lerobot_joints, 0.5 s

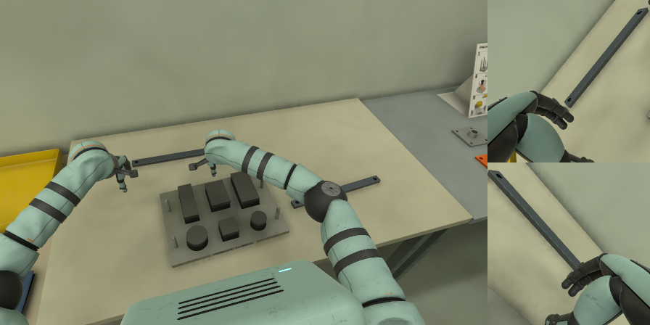R joints 97 31 -70 57 81 -77 73, 724 -71 908, 0 -1 -100, 100 1 0, 36, tips 13 15 104, 18 64 105, 3 63 105. L joints 88 49 -56 72 86 -82 58, 705 182 944, -1 0 -100, -99 12 1, 52, tips 13 -7 105, 18 -72 105, 3 -71 105. Torso joints 171. Base. Camera 105 17 1583, 66 -21 -72, -27 -96 3
{"right_j1.pos": 96.7, "right_j2.pos": 31.3, "right_j3.pos": -70.1, "right_j4.pos": 56.7, "right_j5.pos": 80.6, "right_j6.pos": -77.0, "right_j7.pos": 72.5, "right_grip.pos": 44, "right_thumb_x.pos": 12.8, "right_thumb_y.pos": 15.0, "right_thumb_z.pos": 104.3, "right_index_x.pos": 17.8, "right_index_y.pos": 63.6, "right_index_z.pos": 105.2, "right_middle_x.pos": 3.4, "right_middle_y.pos": 63.2, "right_middle_z.pos": 105.2, "left_j1.pos": 88.1, "left_j2.pos": 49.1, "left_j3.pos": -56.4, "left_j4.pos": 71.6, "left_j5.pos": 86.3, "left_j6.pos": -81.5, "left_j7.pos": 58.4, "left_grip.pos": 64, "left_thumb_x.pos": 12.8, "left_thumb_y.pos": -7.0, "left_thumb_z.pos": 104.8, "left_index_x.pos": 17.8, "left_index_y.pos": -71.5, "left_index_z.pos": 105.4, "left_middle_x.pos": 3.3, "left_middle_y.pos": -71.5, "left_middle_z.pos": 105.5, "t1.pos": 171.3, "forward.pos": 0.0, "left.pos": 0.0, "turn_left.pos": 0.0}

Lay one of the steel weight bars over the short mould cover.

{"right_j1.pos": 96.7, "right_j2.pos": 31.4, "right_j3.pos": -70.1, "right_j4.pos": 56.9, "right_j5.pos": 80.5, "right_j6.pos": -77.1, "right_j7.pos": 72.6, "right_grip.pos": 44, "right_thumb_x.pos": 12.9, "right_thumb_y.pos": 14.7, "right_thumb_z.pos": 104.3, "right_index_x.pos": 17.8, "right_index_y.pos": 63.7, "right_index_z.pos": 105.2, "right_middle_x.pos": 3.4, "right_middle_y.pos": 63.3, "right_middle_z.pos": 105.3, "left_j1.pos": 85.1, "left_j2.pos": 48.0, "left_j3.pos": -57.0, "left_j4.pos": 65.5, "left_j5.pos": 80.6, "left_j6.pos": -76.9, "left_j7.pos": 59.1, "left_grip.pos": 65, "left_thumb_x.pos": 12.8, "left_thumb_y.pos": -6.5, "left_thumb_z.pos": 104.8, "left_index_x.pos": 17.7, "left_index_y.pos": -72.1, "left_index_z.pos": 105.4, "left_middle_x.pos": 3.4, "left_middle_y.pos": -72.1, "left_middle_z.pos": 105.5, "t1.pos": 171.2, "forward.pos": 0.0, "left.pos": 0.0, "turn_left.pos": 0.0}
